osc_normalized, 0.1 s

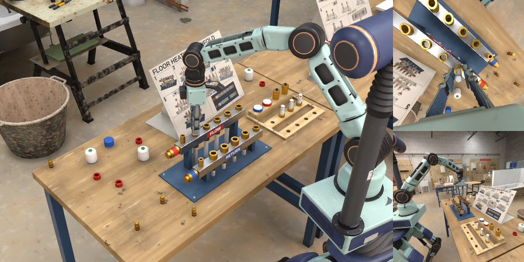R 495 328 173, -1 0 -100, -95 32 1, 25. Base. Camera -743 958 1253, 70 -36 -62, -46 -89 0

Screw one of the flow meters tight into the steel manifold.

[0.002, 0.002, 0.000, -0.001, 0.002, -0.168, 1.00, 0.000, 0.000, 0.000]
